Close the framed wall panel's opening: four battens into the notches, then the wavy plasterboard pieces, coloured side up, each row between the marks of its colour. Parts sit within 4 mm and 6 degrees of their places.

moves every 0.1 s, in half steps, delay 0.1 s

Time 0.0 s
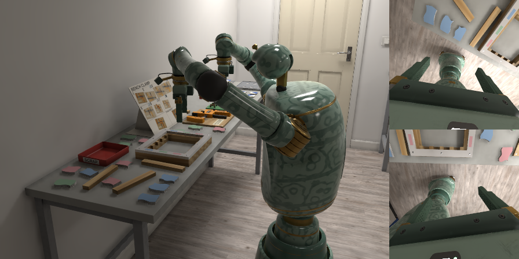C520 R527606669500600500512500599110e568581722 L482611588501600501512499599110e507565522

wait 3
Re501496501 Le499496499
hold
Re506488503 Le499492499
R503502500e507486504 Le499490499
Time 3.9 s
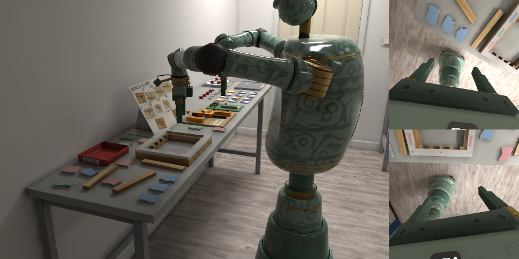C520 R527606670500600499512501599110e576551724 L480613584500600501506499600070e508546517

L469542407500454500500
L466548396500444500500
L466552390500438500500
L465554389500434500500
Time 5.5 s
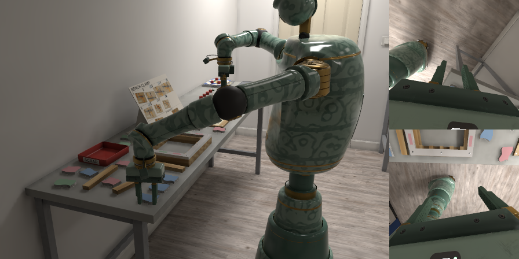C520 R527606669500600499512501599110e576551724 L456658507501600500401501513036e517571489

L500498500
hold
hold
B502498499
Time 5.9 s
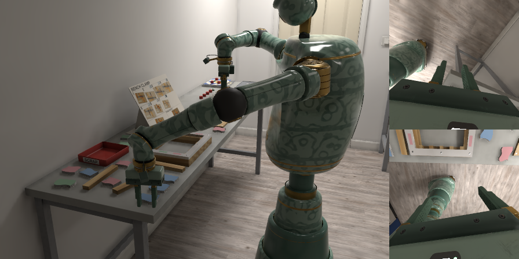C520 R527606669500600499512501599110e576551724 L456658507500600500401500513036e517570489

B504496497
B508492495
B511489492
B514486490
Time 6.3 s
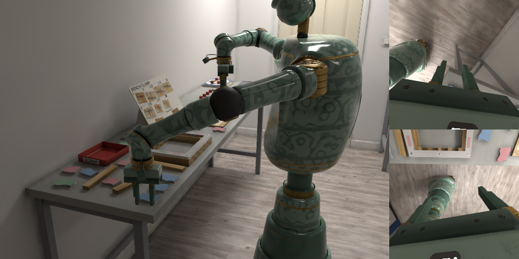C520 R526606674500600500513500599110e575551728 L452658513500600500401500514036e513570494

B517483489
B520480487
B522478485
B523476484
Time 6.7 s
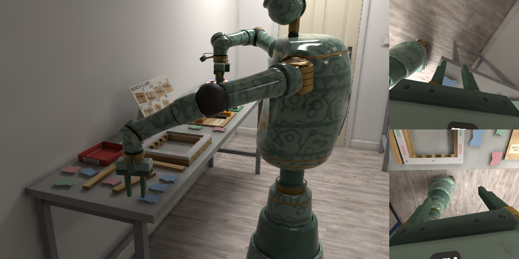C520 R522606686500600500517500599110e574551738 L442658527500600500402500518036e502570506

B525474483
B526473482
B528471481
B528471481
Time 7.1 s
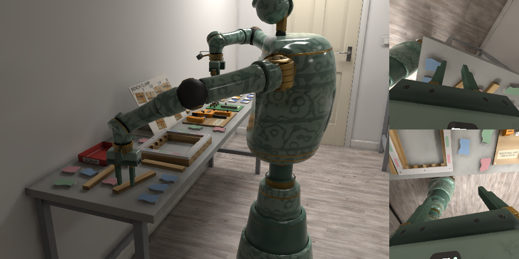C520 R518606703500600500522500597110e572551752 L430658549500600500403500523036e489570524

B528471481
B528471481
B528471481
B527472481
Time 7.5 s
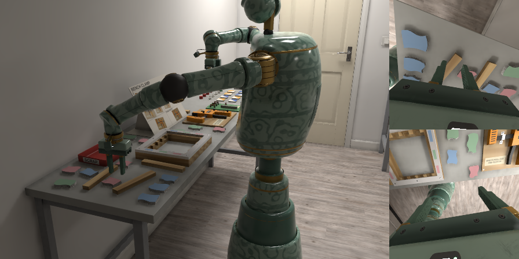C520 R514606721500600500528501596110e571551767 L418658573500600500404500529036e475570545

B526474482
B525475483
B522478485
B519480487
